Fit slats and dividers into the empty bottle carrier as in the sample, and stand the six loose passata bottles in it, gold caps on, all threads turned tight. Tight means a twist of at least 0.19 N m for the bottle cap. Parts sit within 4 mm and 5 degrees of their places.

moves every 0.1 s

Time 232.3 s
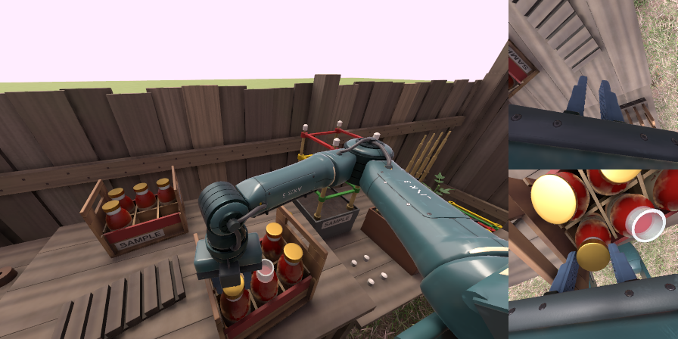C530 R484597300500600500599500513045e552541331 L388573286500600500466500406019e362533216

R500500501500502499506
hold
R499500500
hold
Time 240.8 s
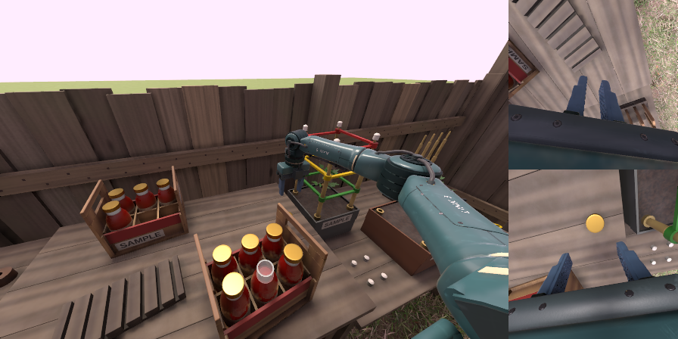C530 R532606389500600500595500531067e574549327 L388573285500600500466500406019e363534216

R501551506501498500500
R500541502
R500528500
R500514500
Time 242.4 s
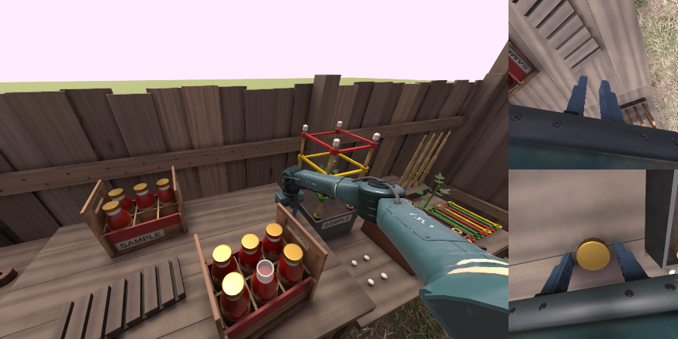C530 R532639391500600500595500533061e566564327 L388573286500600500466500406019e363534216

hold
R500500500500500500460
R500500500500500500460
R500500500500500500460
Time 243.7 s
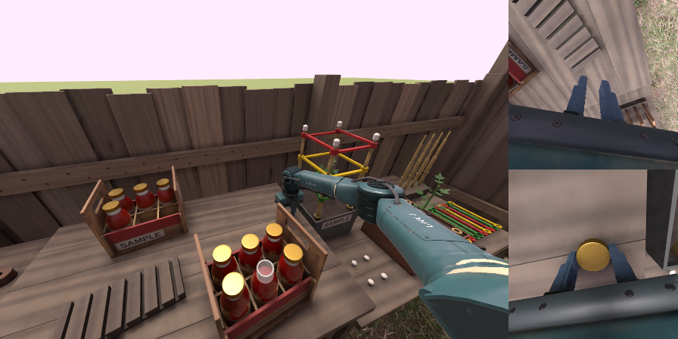C530 R532639390500600500594500533044e566564327 L388573286500600500466500406019e363534216

R500478500500491500500e508485501
R500467500500482500500
R500460500500473500500
R500456500500469500500
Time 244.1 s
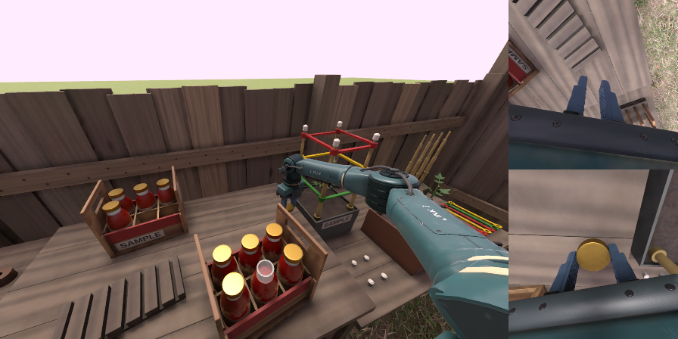C530 R532624390500600501580500561044e570557327 L388573286500600500466500406019e363534216

R500455500500468500500
R500455500499468500500
R500456500499467500500
R499456500500467500500
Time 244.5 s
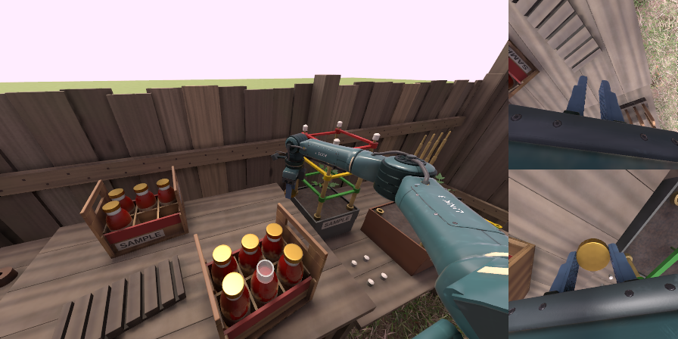C530 R532605390500600501542500591044e573549327 L388573286500600500466500406019e363534216

R499457499500468500500
R498460496500468499500
R497464492500467499500
R495470488499467500500
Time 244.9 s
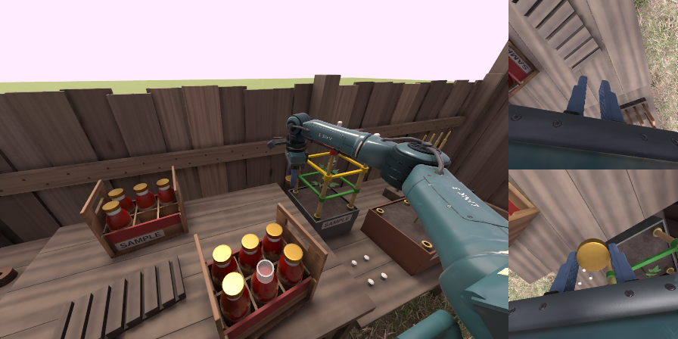C530 R531588388500600501494499600044e574541327 L389573286500600500466500406019e363534216

R493474484499468500500
R490479480500468500500
R489483475500468500500
R487488471499468500500
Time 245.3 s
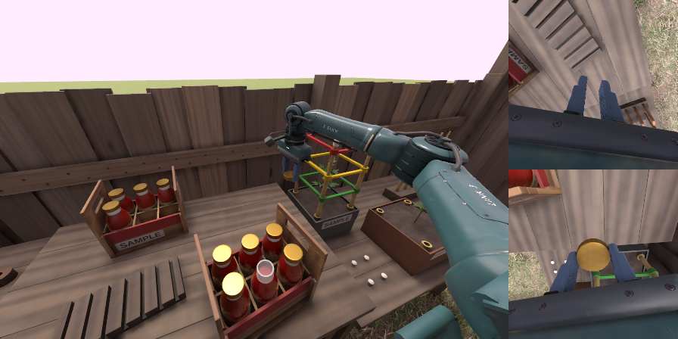C530 R527580378500600502449499586044e578538325 L388573286500600500466500406019e363534216

R486492467499468500500
R484496463499468500500
R483499460499468500500
R482500460499468500500e506499497
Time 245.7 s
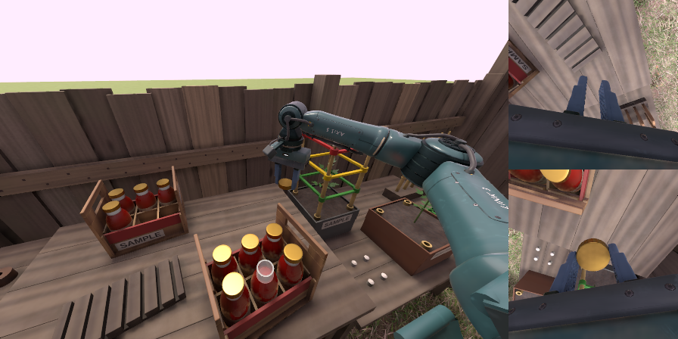C530 R520578362500600501414499552044e582538323 L388573286500600500466500406019e363534216

R482500460499468500500e503496498
R483500460499468500500e502499499
R483500459499468500500e498501501
R482500459499468500500e496499502
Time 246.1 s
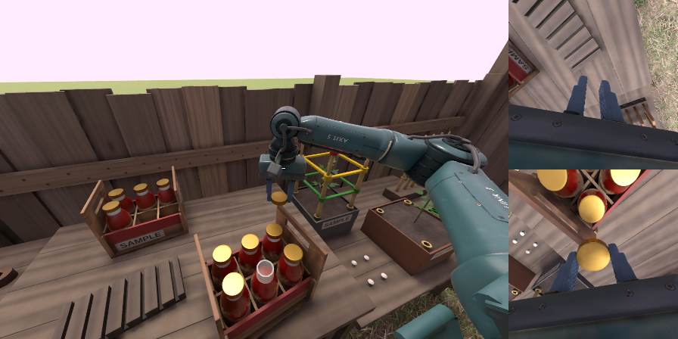C530 R512578345500600501400500506044e583537323 L388573286500600500466500406019e362534216

R482500460500468500500
R482499460500468501500
R482500460499467501500
R482500460499467500500
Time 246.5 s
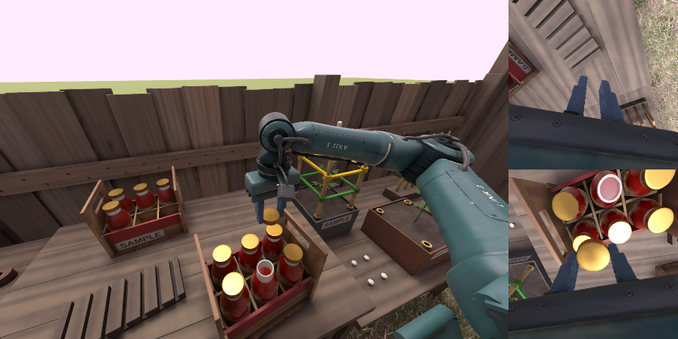C530 R504578327499600501409500458044e579537325 L388573286500600500466500406019e362534216

R483500460499468500500
R484501461499469500500
R486503466499472500500
R491508480500478500500
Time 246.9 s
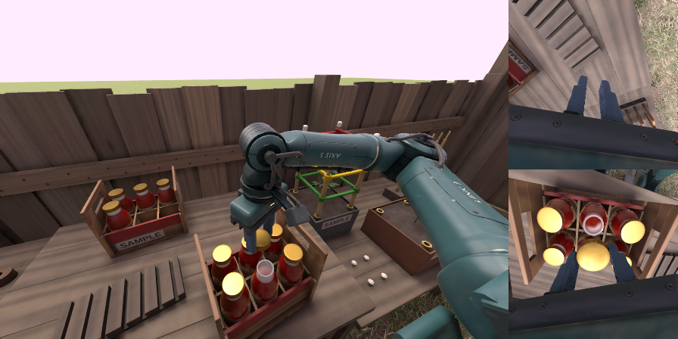C530 R498579312500600501436500423044e571537328 L389573286500600500466500406019e363534216

R496511493500484500500
R500508499500492500500
hold
R500501501500500500500
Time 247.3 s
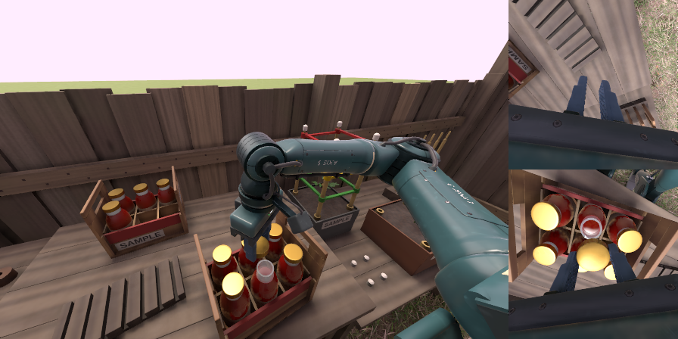C530 R498582311500600501445501417044e570539328 L388573286500600500466500406019e363534216

hold
R500500500
R501500499
R506503495
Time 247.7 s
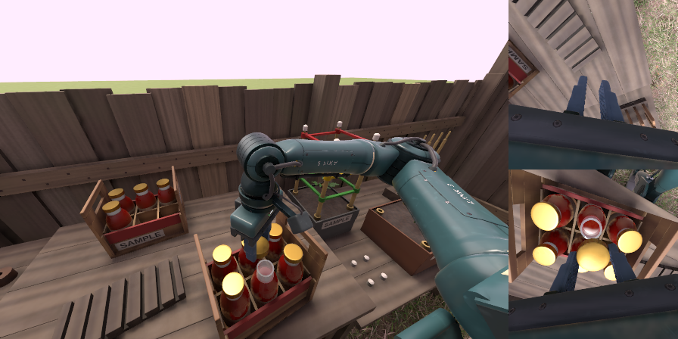C530 R498582311500600501445500417044e570539328 L389573286500600500466500406019e363534216

R511508492e512502497
R510517493e511506497
R506523495e506510498
R502525498e504513500
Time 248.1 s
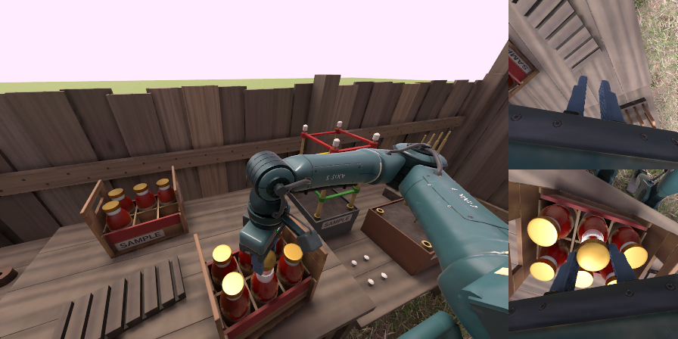C530 R501590308500600501445500417044e573542327 L388573285500600500466500406019e363534216

R500522500e502510499
R501517500
R500511500
R500508500
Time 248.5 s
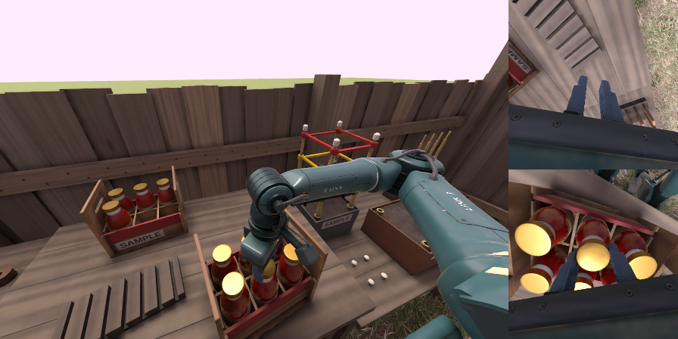C530 R501596308500600501445500417044e574545327 L388573285500600500466500406019e363534216

R500508500
R500505500
hold
hold
R500505500500514500500
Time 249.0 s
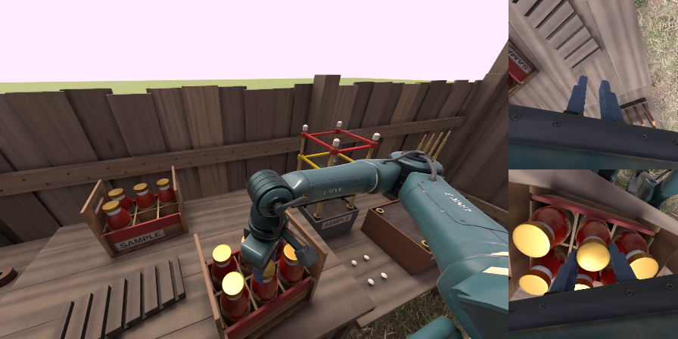C530 R501597309500600501445500417044e574546327 L388573286500600500466500406019e363534216

R500505500500529500500
R500505500500542500500
R500505500500551500500
R500505500500555500500
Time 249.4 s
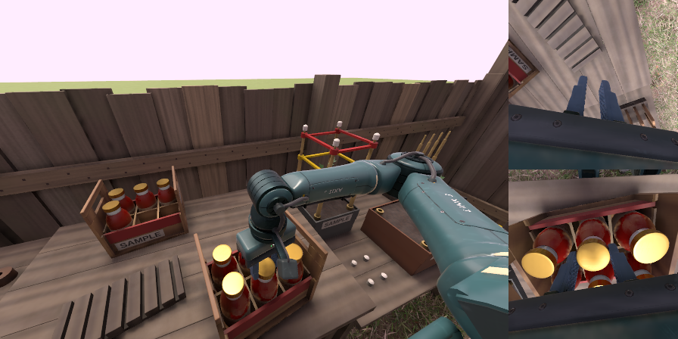C530 R501597309499600501409500460044e574547327 L388573286500600500466500406019e362534216

R500505500500555500500e500501500
R500505500500556500500
R500505500500557500500
R500505500500556500500
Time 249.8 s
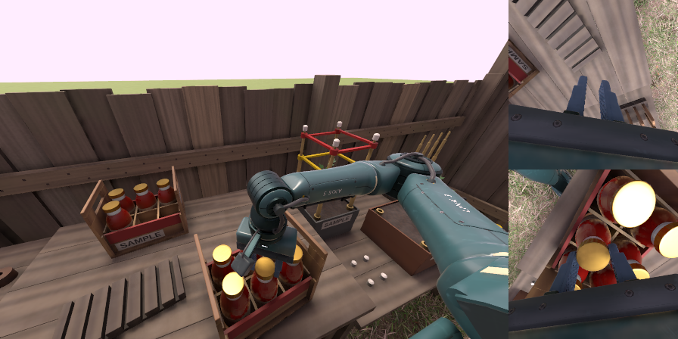C530 R502598309500600501408499539044e574547327 L388573286500600500466500406019e362534216

R500505500500556500500
R500505500500556500500e500501500
R500505500500556500500
R500505500500556500500
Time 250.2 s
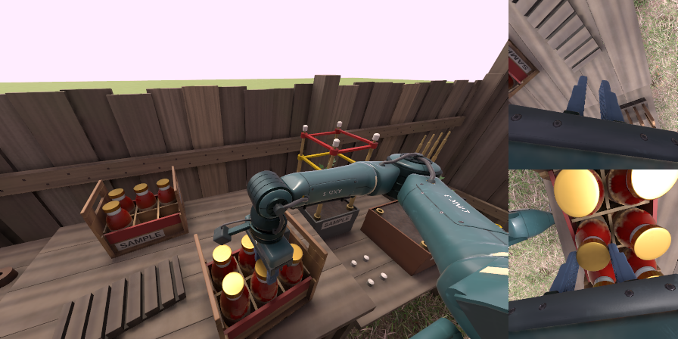C530 R502598309500600501466499594044e574547327 L388573286500600500466500406019e362534216

R500505500500556500500
R500505500500556500500
R500505500500557500500e501500500
R500505500500556500500
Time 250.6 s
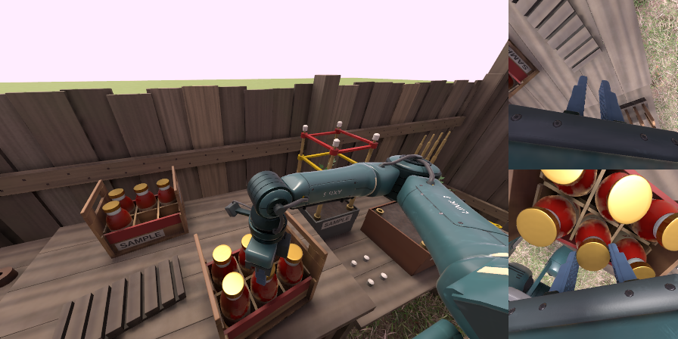C530 R502598308500600501546500589044e574548327 L388573286500600500466500406019e363534216

R500505500500556500500
R500505500500556500500
R500505500500555499500
R500505500500547499500
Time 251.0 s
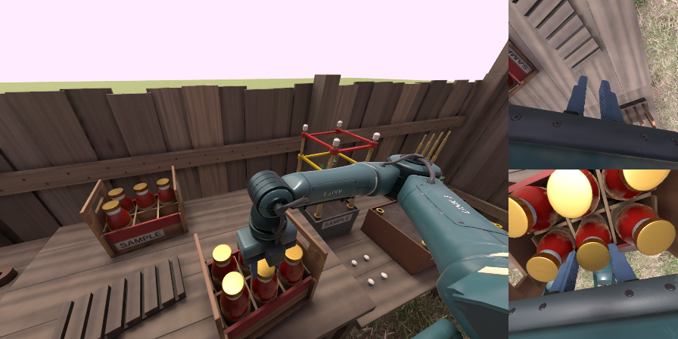C530 R502597308500600501596500528044e574548327 L388573286500600500466500406019e363534216

R500505500500536500500
R500503500500521500500
R500501500500508499510
R500501500500502500506
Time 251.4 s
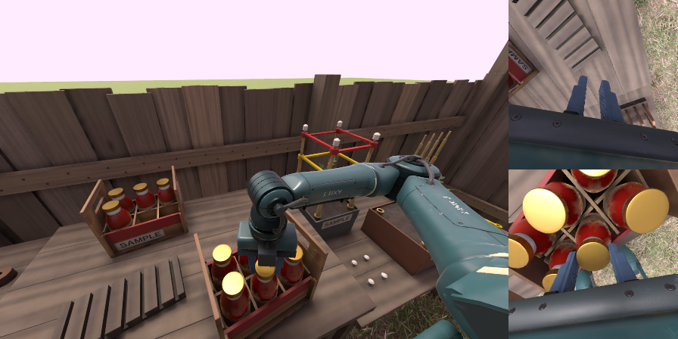C530 R502598308500600501600500494048e574548327 L388573286500600500466500406019e363534216

hold
R500500500500500500500
hold
hold
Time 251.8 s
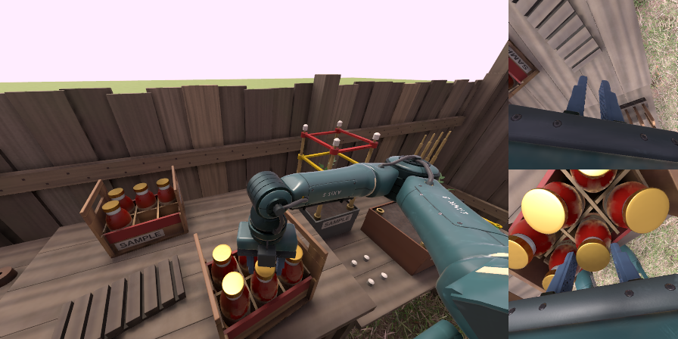C530 R502598308500600501600500494050e574549327 L388573286500600500466500406019e363534216

R500490500
R500482500
R500486500
R500495500500500500469
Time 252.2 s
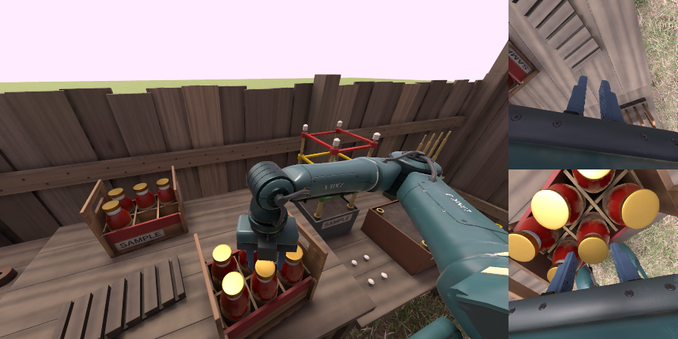C530 R502593308500600501600500494050e574546327 L389573286500600500466500406019e363534216

hold
hold
hold
hold
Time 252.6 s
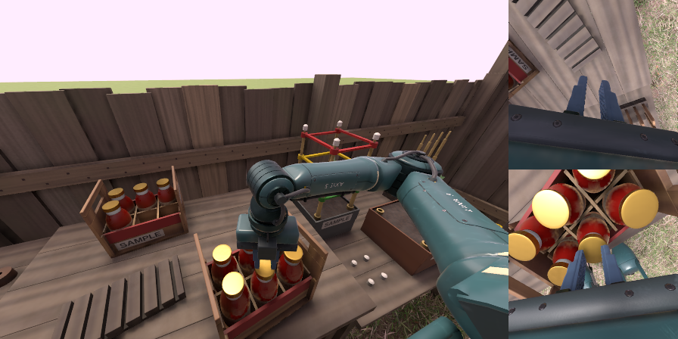C530 R501593308500600501600500494020e574546327 L389573286500600500466500406019e363534216

hold
R500501500
R500506500e501498500
R500512500e501502500 Le500498500
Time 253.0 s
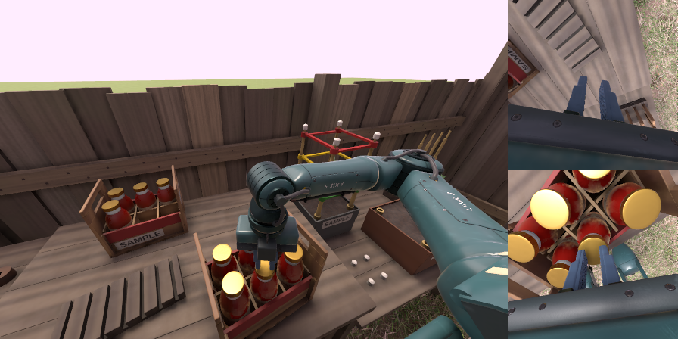C530 R501593308500600501600500494019e574545327 L388572285500600500466500406019e363533216

R500514500
R500516500499502500500
R500517500499510499500
R500517500499521499500
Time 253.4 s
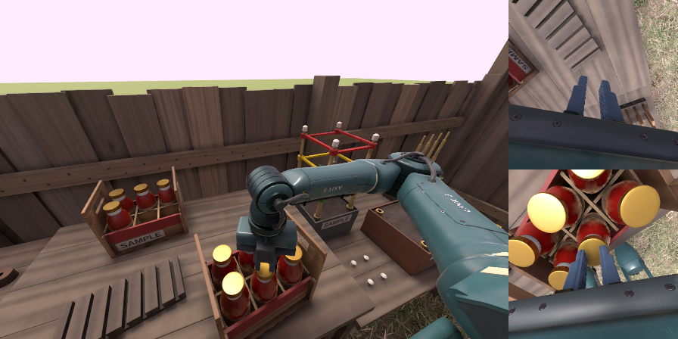C530 R501595309500600502599501484019e574547328 L388574286500600500466500406019e362534217

R500517500499531500500
R500517500499537500500
R500517500499535500500
R500517500499528500500
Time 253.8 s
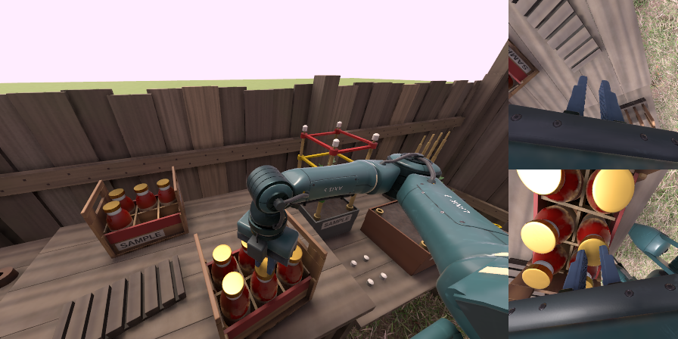C530 R501595309499600501580502441019e574547328 L388573286500600500466500406019e362534217

R500517500499517500500
R501517501499507499500
R501517501
hold
R501516501
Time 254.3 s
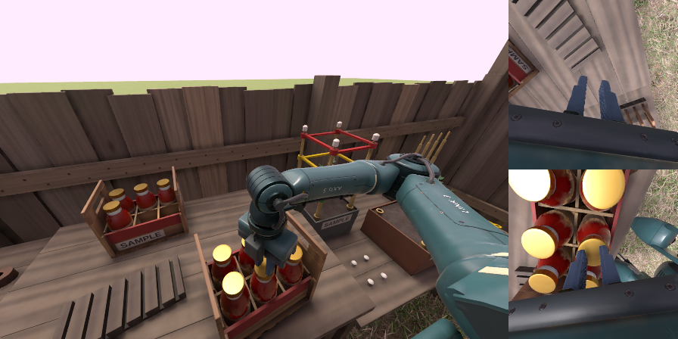C530 R501595309499600501575501434019e573548328 L388573286500600500466500406019e362534217

R501511500
R500505500
R500500500
R500496500500502500531
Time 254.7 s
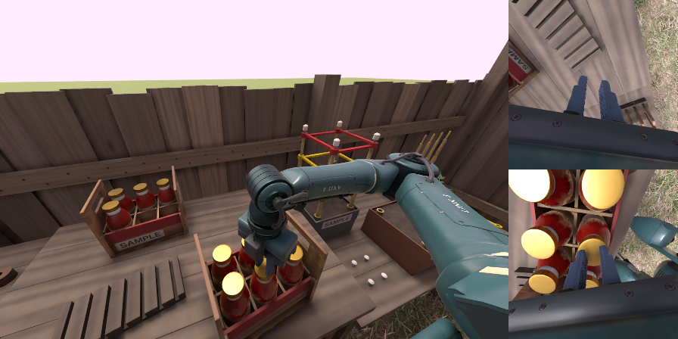C530 R501594308500600501574500433021e573547327 L389573285500600500466500406019e363533216

R500495500
hold
hold
hold
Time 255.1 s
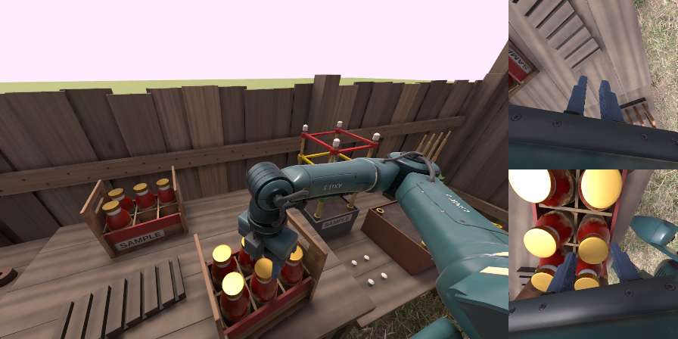C530 R501593308500600501574501432050e573547327 L388573286500600500466500406019e363533216

hold
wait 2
R500505500
R500509500
R500511500
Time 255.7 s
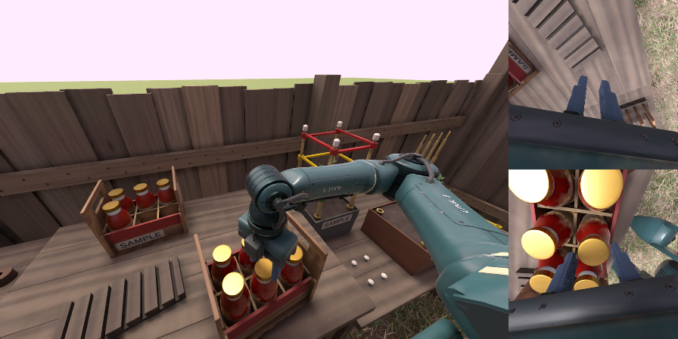C530 R501595308500600501574501432050e573548327 L388573286500600500466500406019e363533216

R500509500
R500506500
R500502500
hold
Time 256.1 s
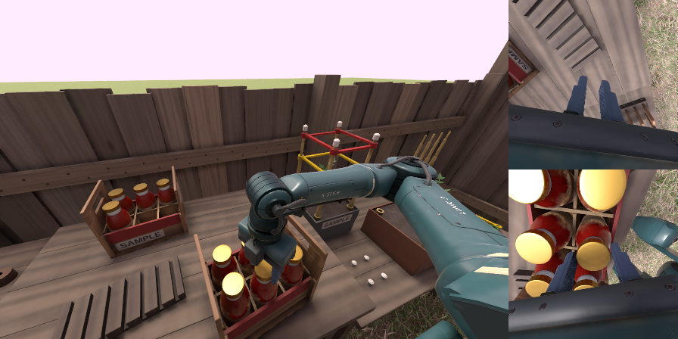C530 R501598308500600501574501432050e573549327 L388573286500600500466500406019e363533216

R500500500500500500460
R500500500500500500460
R500500500500500500460
R500500500500500500490
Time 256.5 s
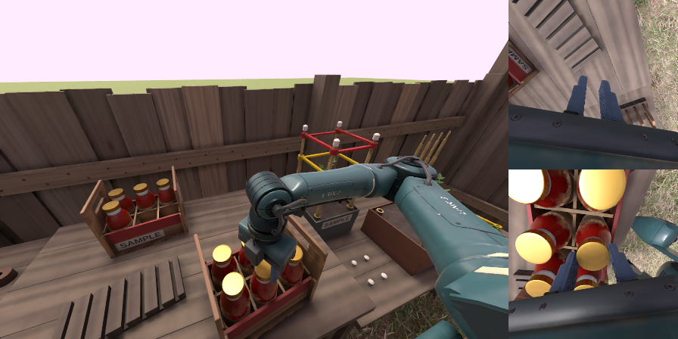C530 R501598308500600501574501432045e573549327 L388573285500600500466500406019e363533216

R500500500500500500490
R500498500500500500490
R500497501
R501496502
R502497502
R502500501
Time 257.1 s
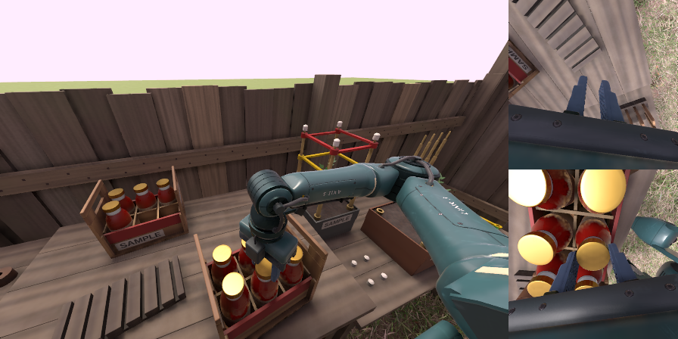C530 R502597309500600501574501432045e574549327 L388573285500600500466500406019e363533216

R501502500500500500510
R500501500500500500506
hold
hold
hold
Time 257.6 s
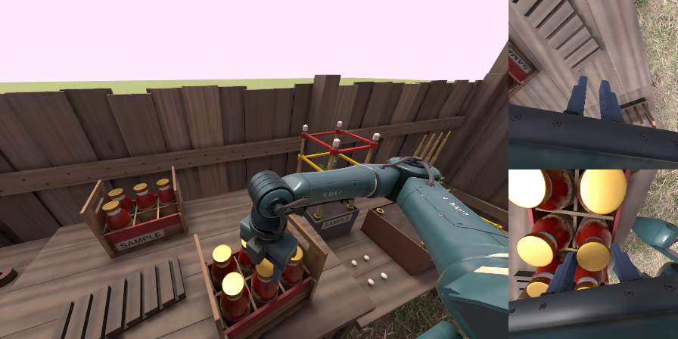C530 R502598309500600501574501432051e574549327 L388573286500600500466500406019e363533216

hold
R501490500500499500500e500492500
R505478501500496500512e505485499
R519472505500486500500
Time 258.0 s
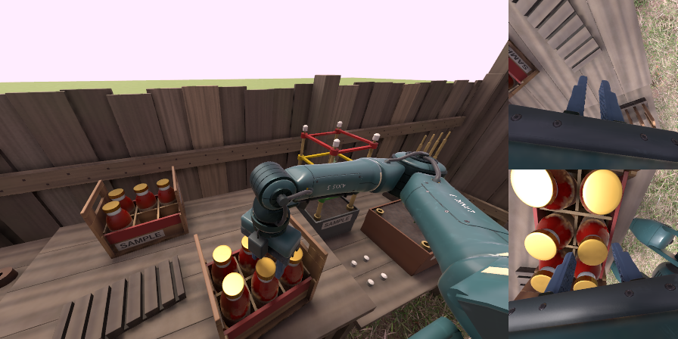C530 R504592309500600501577501436058e575546326 L389574285500600500466500406019e363533216

R534471509499476500521
R542469511499470500500
R543469510500469500514
R542470510500470500500
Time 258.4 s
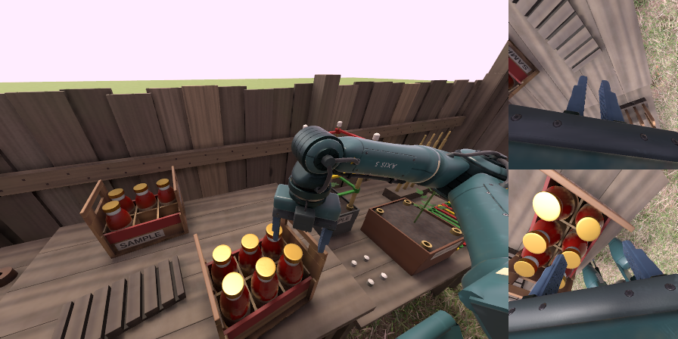C530 R521579313499600501597501474085e592541317 L388573286500600500466500406019e363533216

R539472510500472499506
R531478508500477499500
R521485505500484500500
R510493503500492500500
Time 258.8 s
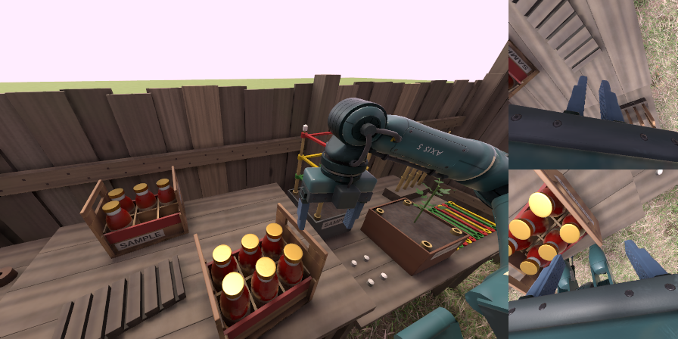C530 R533570316499600501600501504089e603540308 L388573286500600500466500406019e363533216

R503498501
R500500500500500499500
hold
hold
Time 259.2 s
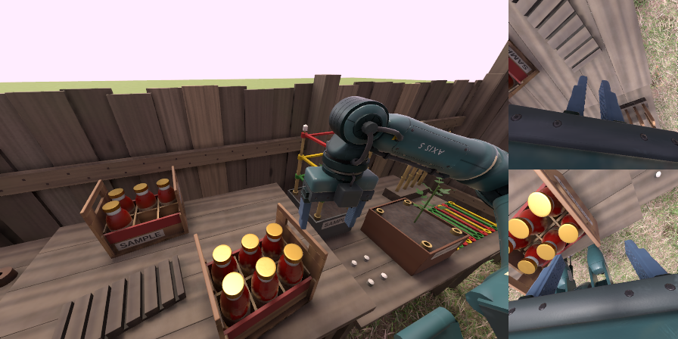C530 R533570316500600501600500504089e604540307 L388573286500600500466500406019e363533216

hold
hold
hold
hold
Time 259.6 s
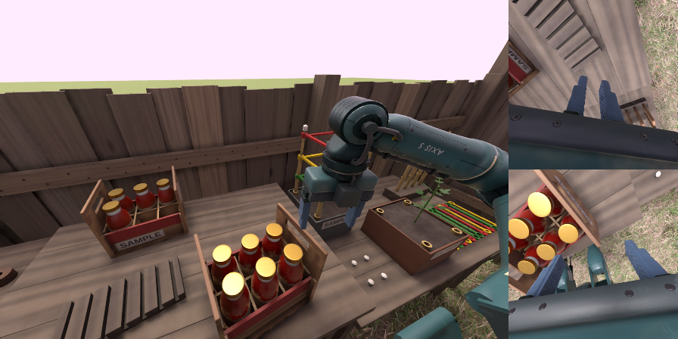C530 R533570316500600501600500504089e604540308 L388573286500600500466500406019e363533216

hold
hold
hold
hold
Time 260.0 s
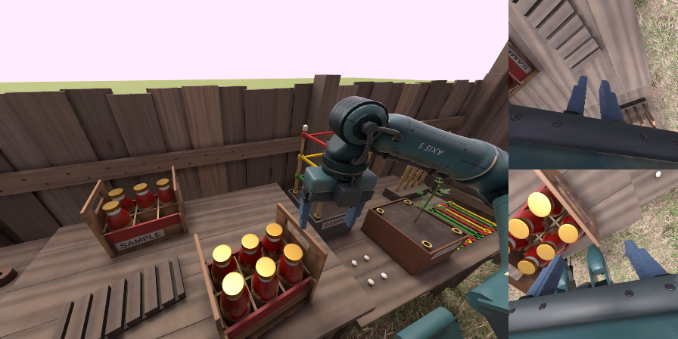C530 R533570316500600501600500504089e604540308 L388573286500600500466500406019e363533216

done
